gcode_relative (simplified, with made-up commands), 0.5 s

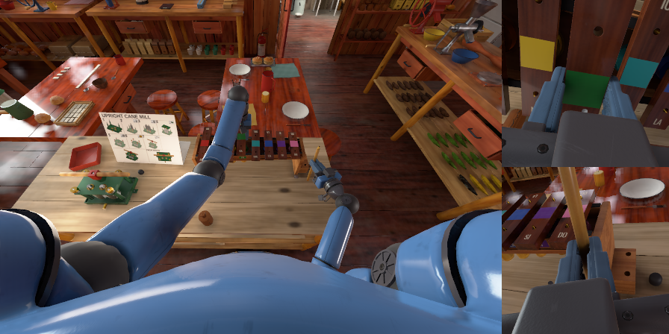R 522 -285 1049, 94 27 -20, 27 -96 -3, 10. L 666 46 1065, 1 0 -100, 1 -100 0, 41. Base. Head 0 57. Camera 101 0 1674, 54 0 -84, 0 -100 0

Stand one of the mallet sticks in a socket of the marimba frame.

T1 G91 G1 X0.0 Y0.0 Z0.0 A0.0 B0.0 C0.0 S0.0
T2 G91 G1 X2.3 Y-3.6 Z-19.9 A0.2 B1.0 C-0.7 S31.6
